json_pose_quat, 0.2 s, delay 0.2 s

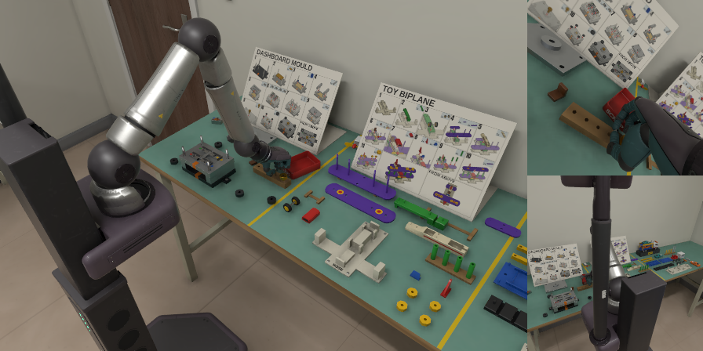R 565 -20 34, 8 0 -100, 100 1 8, 0, tips 18 36 106, 20 52 108, 7 44 66, -10 40 60, -21 40 54. Base. Camera -232 -829 941, 52 58 -63, 69 -72 -8
{"arm": {"position": [0.565, -0.020, 0.034], "rotation": [0.029, 0.703, 0.710, 0.030], "gripper": 0.000, "thumb": [0.018, 0.036, 0.106], "index": [0.020, 0.052, 0.108], "middle": [0.007, 0.044, 0.066], "ring": [-0.010, 0.040, 0.060], "little": [-0.021, 0.040, 0.054]}, "base": [0.000, 0.000, 0.000]}

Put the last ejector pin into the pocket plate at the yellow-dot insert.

{"arm": {"position": [0.568, -0.022, 0.108], "thumb": [0.018, 0.039, 0.104], "index": [0.020, 0.049, 0.106], "middle": [0.007, 0.045, 0.065], "ring": [-0.010, 0.041, 0.058], "little": [-0.021, 0.041, 0.053]}}
